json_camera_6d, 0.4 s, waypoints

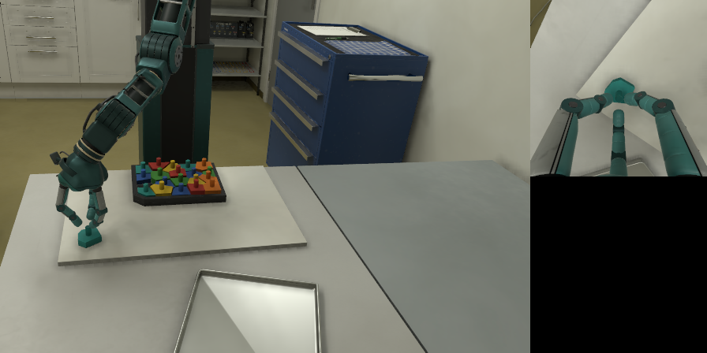R -398 94 1077, -10 88 46, 88 -13 45, 21, tips 0 -19 152, 16 9 153, -16 9 153. Base. Camera 691, 10 -88 -46
{"arm": {"position": [-0.398, 0.094, 1.077], "rotation": [-0.456, -0.453, 0.766, 0.884, -0.133, 0.448], "gripper": 0.021, "thumb": [0.000, -0.019, 0.152], "index": [0.016, 0.009, 0.153], "middle": [-0.016, 0.009, 0.153]}, "base": [0.000, 0.000, 0.000]}

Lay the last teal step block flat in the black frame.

{"arm": {"position": [-0.399, 0.106, 1.083], "rotation": [-0.456, -0.453, 0.766, 0.884, -0.133, 0.448], "gripper": 0.021, "thumb": [0.000, -0.019, 0.152], "index": [0.016, 0.010, 0.153], "middle": [-0.017, 0.009, 0.153]}, "base": [0.000, 0.000, 0.000]}
